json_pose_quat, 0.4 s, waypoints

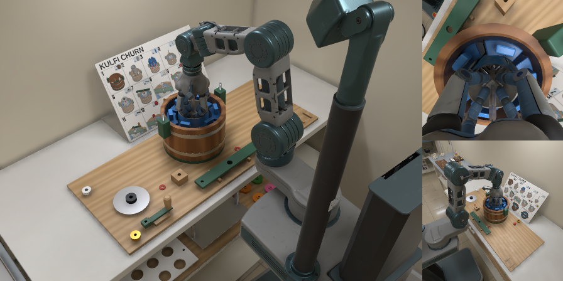R 552 65 153, 0 0 -100, 100 9 0, 27, tips 0 -23 157, 23 0 157, 0 23 157, -23 0 156. Base. Camera -372 686 1039, 59 -44 -68, -60 -80 0
{"arm": {"position": [0.552, 0.065, 0.153], "rotation": [0.000, 0.674, 0.739, 0.000], "gripper": 0.027, "thumb": [0.000, -0.023, 0.157], "index": [0.023, 0.000, 0.157], "middle": [0.000, 0.023, 0.157], "ring": [-0.023, 0.000, 0.156]}, "base": [0.000, 0.000, 0.000]}

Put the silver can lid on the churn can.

{"arm": {"position": [0.552, 0.065, 0.159], "gripper": 0.040, "thumb": [0.000, -0.034, 0.157], "index": [0.034, 0.000, 0.157], "middle": [0.000, 0.034, 0.157], "ring": [-0.033, 0.000, 0.157]}}
